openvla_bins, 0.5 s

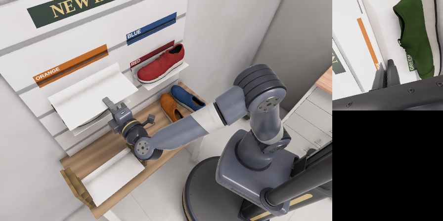R -199 -28 706, -66 -63 41, -3 57 82, 4. Base. Camera 1006, 4 -58 -81

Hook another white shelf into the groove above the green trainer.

104 96 138 127 129 127 0 128 128 128
